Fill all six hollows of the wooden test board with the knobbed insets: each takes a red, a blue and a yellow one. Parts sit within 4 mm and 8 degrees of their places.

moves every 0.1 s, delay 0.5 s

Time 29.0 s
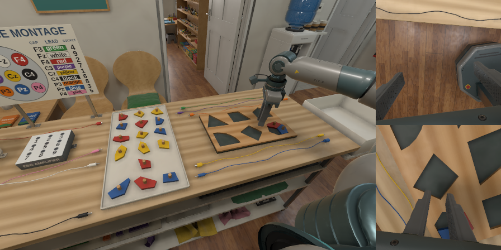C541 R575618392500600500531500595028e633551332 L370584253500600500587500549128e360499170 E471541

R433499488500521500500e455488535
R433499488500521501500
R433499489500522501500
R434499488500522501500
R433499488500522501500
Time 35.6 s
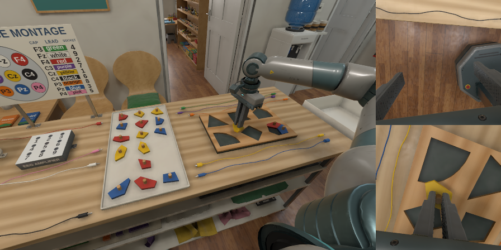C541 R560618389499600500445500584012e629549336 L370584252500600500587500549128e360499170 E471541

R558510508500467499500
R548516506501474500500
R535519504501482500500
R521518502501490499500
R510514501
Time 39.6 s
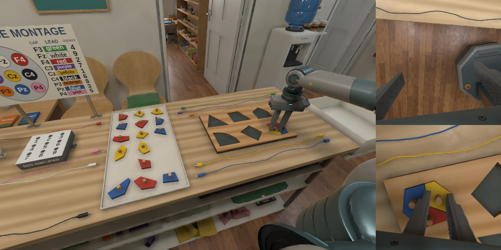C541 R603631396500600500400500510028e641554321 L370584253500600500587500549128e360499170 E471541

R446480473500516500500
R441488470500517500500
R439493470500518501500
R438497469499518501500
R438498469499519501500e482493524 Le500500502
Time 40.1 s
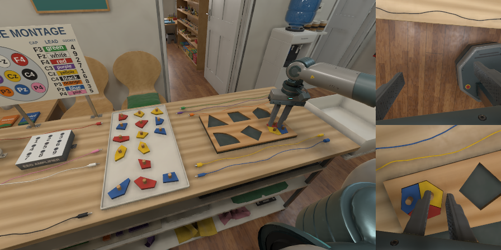C541 R593620391500600500402500520028e641553321 L370584253500600500587500549128e360499170 E471541

R438499469499519501500e479490527
R437499469499519501500
R436499469500518501500
R438499469500518501500
R438499469499518501500
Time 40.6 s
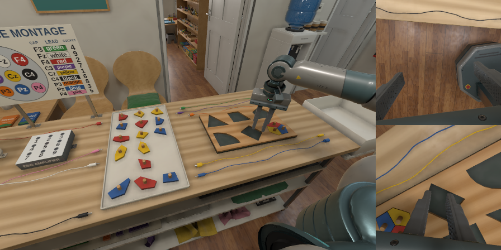C541 R570618380501600501409500542028e636552327 L370584253500600500587500549128e360499170 E471541

R438499469499519501500
R438500469499519501500e452486539
R438500469500518501500e449487538
R438499469500518501500e445486537
R439499469500518501500
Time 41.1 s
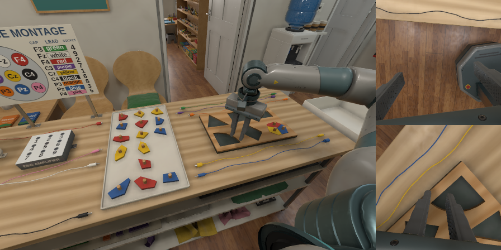C541 R544618368501600501424500565028e624548341 L370584252500600500587500549128e360499170 E471541

R439499470499518501500
R439499470499518501500
R439499470500519501500e428491526
R438499470500519501500e427492523
R438499469500519501500e423492518
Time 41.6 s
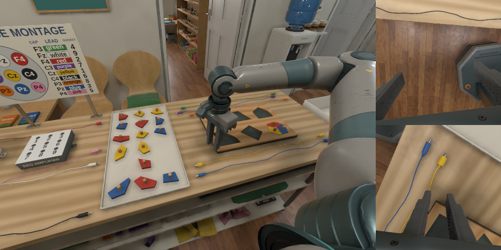C541 R515618353500600501446500584028e602542357 L370583252500600500587500549128e360499170 E471541

R439500469500518501500e425494514
R439502470500518501500e424497509
R440504470500517501500e426500505
R442507471500515501500e428503501
R451512475500511501500e438506498
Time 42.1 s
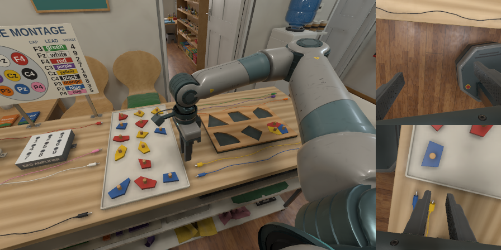C541 R490618341501600500471500596028e572539367 L370584252500600500587500549128e361499170 E471541

R462515481500508501500
R476516488
R488514493
R496509497
hold
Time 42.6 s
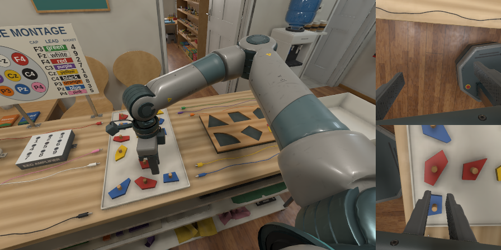C541 R468620330501600500491500600028e541538369 L370584252500600500587500549128e361499170 E471541

hold
hold
hold
hold
R502500500
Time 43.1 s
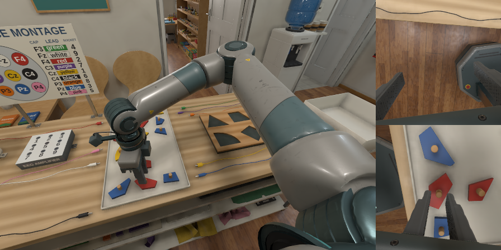C541 R461626327500600500495500600028e533541368 L370584252500600500587500549128e361499170 E471541

R503500500
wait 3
R501506500
R501513501
R501518501
R501517500
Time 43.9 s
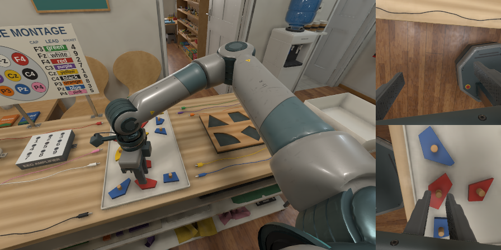C541 R461626327500600500495500600028e534542369 L370584252500600500587500549128e361499170 E471541

R501512500500500500500
R501508499
hold
hold
hold
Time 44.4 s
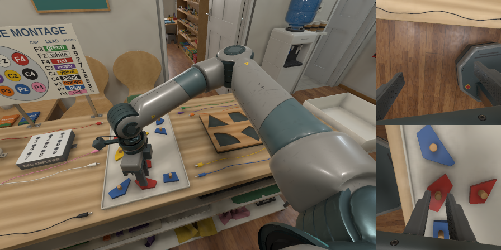C541 R461631327500600500495500600028e533545369 L370584252500600500587500549128e361499170 E471541

R501499500500500500479
hold
hold
hold
hold
R502494500
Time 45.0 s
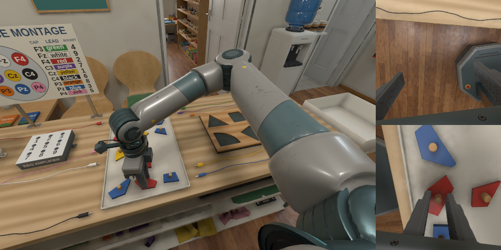C541 R461633327500600500495500600027e533547369 L370584252500600500587500549128e361499170 E471541

R503487500
R507477504500499500500
R514469510500497500500
R528467520500494500500e539479502
R541470530500491500500e554480501
R550479537500489500500
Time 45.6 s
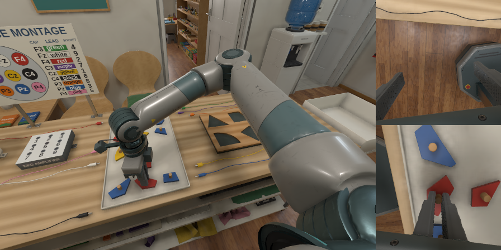C541 R462632327500600500495500600012e533546369 L370584252500600500587500549128e361499169 E471541

R554486541500488500500
R556493542500487500500
R557496542500487499500
R557499542500487499500e566504487
R557499542500487499500
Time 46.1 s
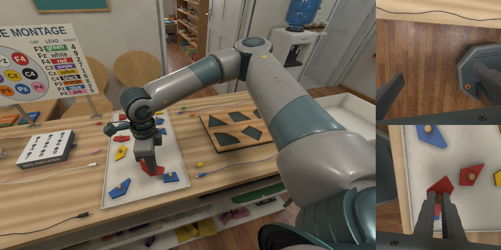C541 R473620337500600500486500599012e550538370 L370584252500600500587500549128e361499170 E471541

R556499542500487499500
R556499542501487500500
R556499543501487500500
R557500543501487500500e547508478
R557500542500487499500e543505478
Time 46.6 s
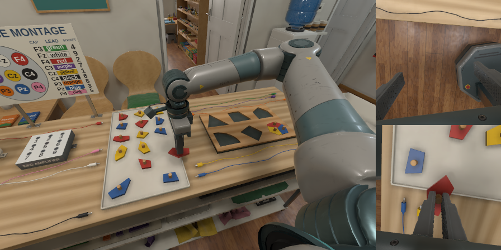C541 R496618355500600500467500594012e580540366 L370583252500600500587500549128e361499169 E471541

R557499542500487499500e537505479
R556499542501487499500e534504479
R556499543501487500500
R556499543501487500500
R556499542501487499500
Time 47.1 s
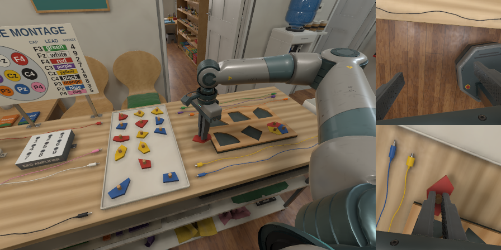C541 R519618373499600500450500586012e602543357 L370583252500600500587500549128e360499169 E471541

R556499542501487499500
R556499542501487499500
R556499542501487500500
R556499542501487499500e506501495
R556499542501488499500e503499497
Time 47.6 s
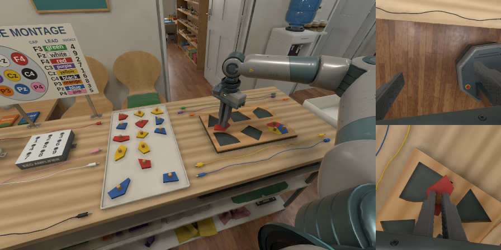C541 R542618392499600499434500575012e615546348 L370583252500600500587500549128e360499169 E471541

R555499542501487499500e497498503
R555500542501487499500
R555501543501487499500
R554505542501488499500
R551509540501490499500
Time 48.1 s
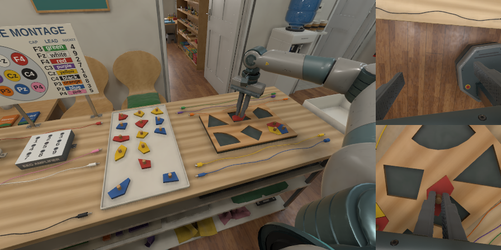C541 R565618410499600499421500562012e620547345 L370583252500600500587500549128e360499169 E471541

R542515533501492499500
R531519525
R518519515502497499500
R509516507
hold
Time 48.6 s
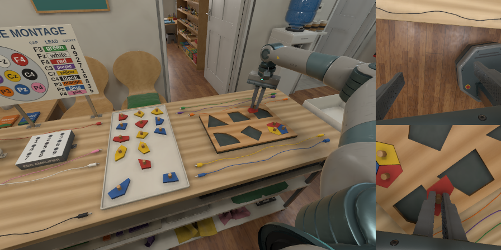C541 R588620428499600499412500547012e616548348 L370584252500600500587500549128e360499169 E471541

hold
R499500499
hold
hold
hold
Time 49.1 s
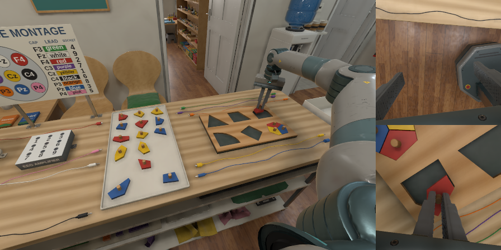C541 R596627435500600500409500542012e611551351 L370584252500600500587500549128e360499169 E471541

hold
hold
R498498498
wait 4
R500499499
R501501499
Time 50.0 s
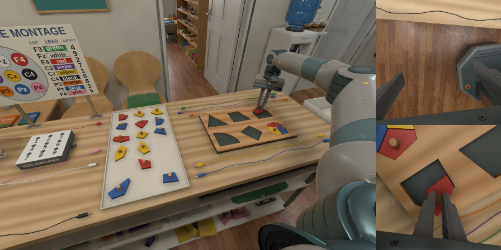C541 R596628435500600500410500543012e612551351 L370584252500600500587500549128e360499169 E471541

R501503499500499500500
R500504499
R500504499
R500504499
R499504499
R498504501
R498503501
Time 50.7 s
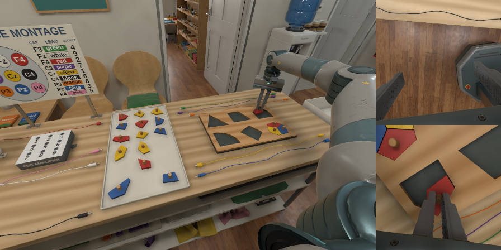C541 R596629435500600500409500542012e611552351 L370584252500600500587500549128e360499169 E471541

R498502501
hold
hold
hold
R499500499500500500516
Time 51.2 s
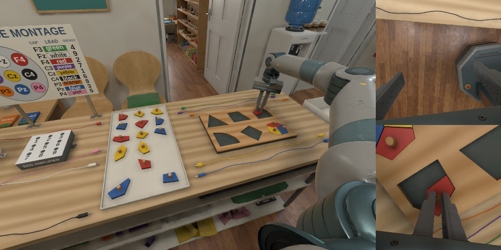C541 R595631435500600500409500542012e611553352 L370584252500600500587500549128e360499169 E471541

R499499499
R500494499
R500487498
R495476494
R487469487e509487493
R473468476e515484488
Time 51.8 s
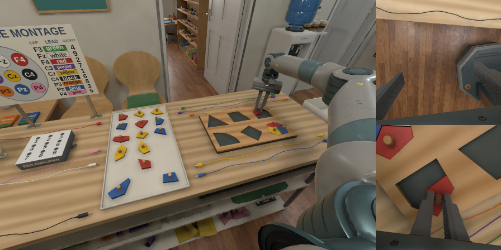C541 R595632435500600500409500542028e610553352 L370584252500600500587500549128e360499169 E471541

R461473464e519488485
R453481456
R449488453499499500500
R448494452
R447497451499499501500
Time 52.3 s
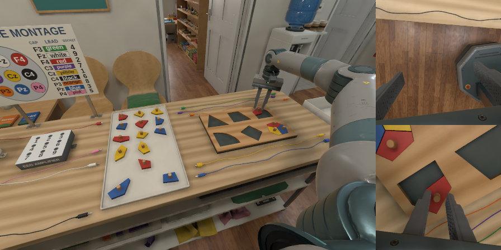C541 R591623432500600500409500542028e613549350 L370584252500600500587500549128e360499169 E471541

R447498451
R447499451
R447499451499499501500e495496504
R446500451
R446499450
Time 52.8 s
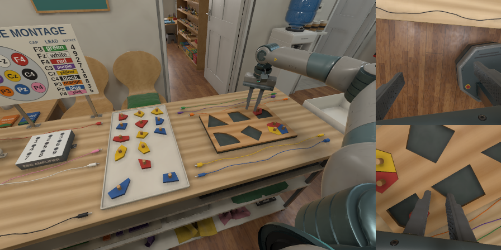C541 R573618416501600501409501541028e620548344 L370583252500600500587500549128e360499170 E471541

R446500450
R446500451499499501500
R446500451e474492519
R446499451e470491521
R447499451
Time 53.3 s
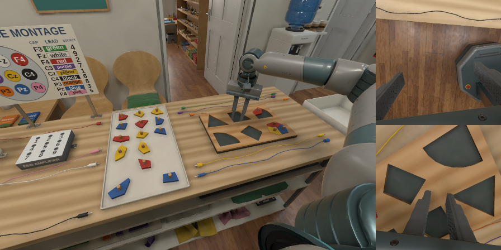C541 R551618396501600501408500540028e619547345 L370584252500600500587500549128e360499170 E471541

R447499451
R447500451499499500500
R447500451e451493526
R447500452e447491525
R448500452499499501500e442492523
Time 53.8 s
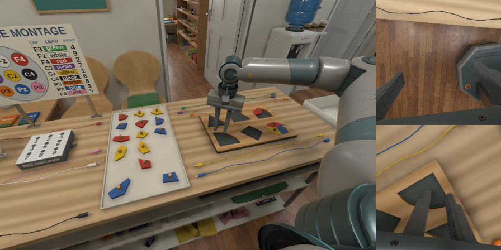C541 R529618375500600501408500540028e609544353 L370584252500600500587500549128e360499170 E471541

R448501452e438494522
R449504452e433496519
R451508454
R458512461
R467515469
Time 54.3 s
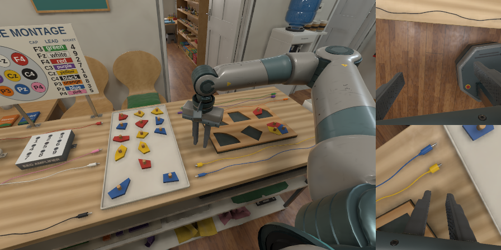C541 R505618353501600501408501539028e588540363 L370583252500600500587500549128e361499170 E471541

R480516480
R491514489
R497509496
hold
hold
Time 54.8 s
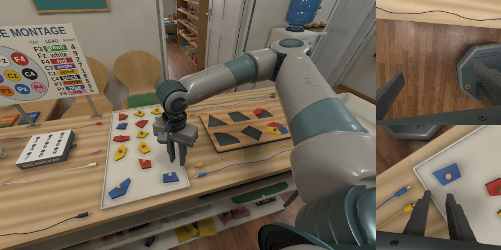C541 R487621337501600500408501538028e562541369 L370584252500600500587500549128e361499170 E471541

hold
hold
hold
R502500500
R503500500
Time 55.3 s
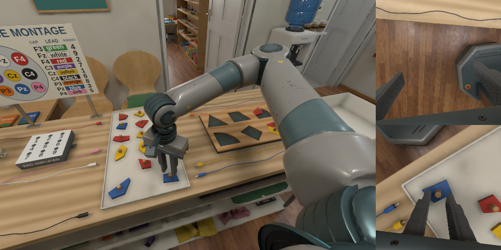C541 R483626333500600500408500538028e558543370 L370584252500600500587500549128e361499169 E471541

hold
hold
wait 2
R501506500
R501513500
R501517500
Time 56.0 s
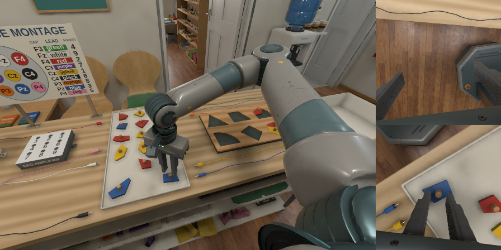C541 R483626333500600500408500538028e558544370 L370584252500600500587500549128e361499170 E471541

R501516499
R501512499
R501508499
Re499501500
hold
hold
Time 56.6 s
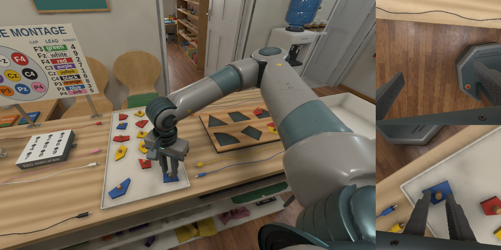C541 R483631333500600500408500538028e558547370 L370584252500600500587500549128e361499169 E471541

hold
R501500500500500500479
hold
hold
hold
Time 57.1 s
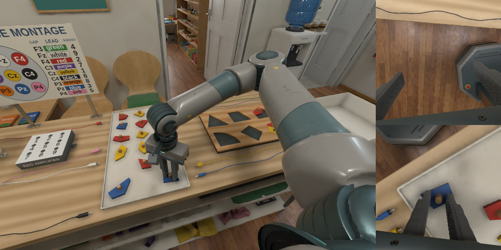C541 R483633333500600500408500538028e558548370 L370583252500600500587500549128e361499169 E471541

R501499499
R501494499
R502488500
R506477504
R514469510
R527467520500499500500e539479493
R540471529e555483489
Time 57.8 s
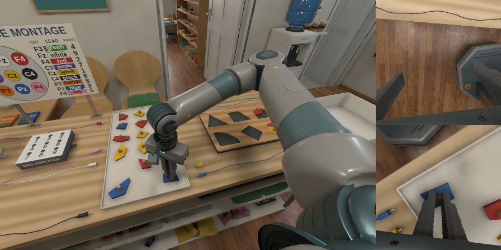C541 R483633333500600500408500538012e558548370 L370583252500600500587500549128e361499170 E471541

R549479536500499500500e566491485
R554486540500499500500e568499481
R555492541500498500500e566503478
R555496542
R555498542501498499500
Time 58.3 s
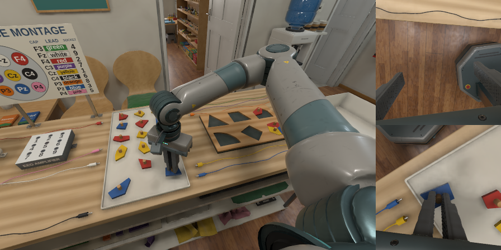C541 R489623337500600500407500538012e569541368 L370584252500600500587500549128e361499169 E471541

R556499542
R556499542501499499500
R556500542501499499500
R555500542e539507474
R555500541501498500500e533503475
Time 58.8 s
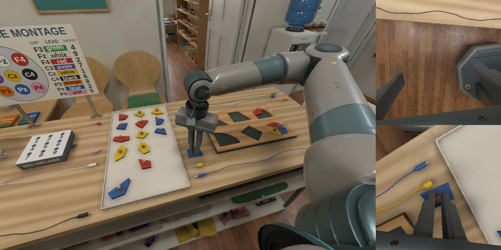C541 R510618355499600499407500536012e597542359 L370584252500600500587500549128e360499169 E471541

R555499541e529505477
R555499542501498499500e524505480
R555499542
R555499542501498499500
R555499542
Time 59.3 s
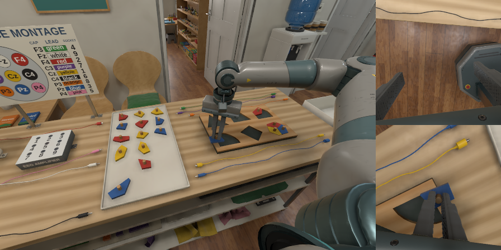C541 R533618373500600500406500534012e616546348 L370584252500600500587500549128e360499170 E471541

R555499541
R555499541500499499500
R555499542501498499500
R555500542
R554502542501498499500e495498504
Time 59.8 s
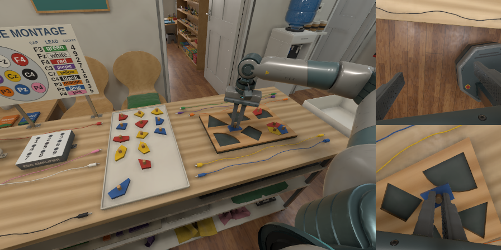C541 R555618391500600500405500531012e625548340 L370584252500600500587500549128e360499170 E471541

R553505541e492497507
R550509540
R542515533501499499500
R531519524
R518519514
